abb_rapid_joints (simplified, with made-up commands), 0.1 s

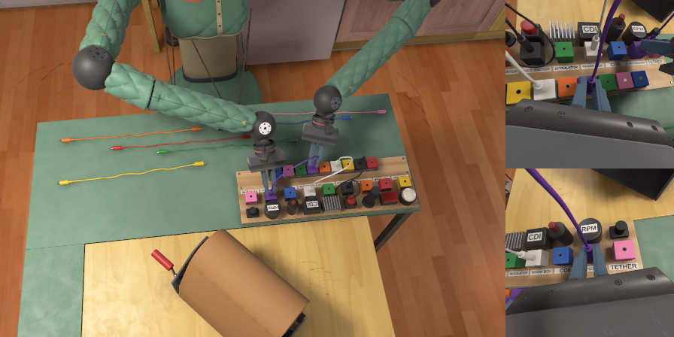R joints 106 12 -113 96 54 -63 94, 875 153 65, 72 8 -69, 11 -99 0, 12. L joints 109 65 -117 120 56 -44 54, 796 306 65, 68 -23 -70, -31 -95 1, 12. Torso joints 538. Base. Camera 1468 -5 1451, -43 7 -90, 11 99 2
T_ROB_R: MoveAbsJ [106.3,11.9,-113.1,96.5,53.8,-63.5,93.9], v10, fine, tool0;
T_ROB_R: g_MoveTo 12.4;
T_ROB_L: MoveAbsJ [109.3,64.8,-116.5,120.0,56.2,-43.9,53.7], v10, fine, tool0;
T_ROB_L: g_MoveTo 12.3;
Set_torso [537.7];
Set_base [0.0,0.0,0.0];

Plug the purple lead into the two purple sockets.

T_ROB_R: MoveAbsJ [106.3,11.8,-113.1,96.4,53.9,-63.5,93.8], v10, fine, tool0;
T_ROB_R: g_MoveTo 23.4;
T_ROB_L: MoveAbsJ [109.5,64.8,-116.6,119.9,56.9,-44.2,53.1], v10, fine, tool0;
T_ROB_L: g_MoveTo 23.3;
Set_base [-0.1,0.0,0.0];
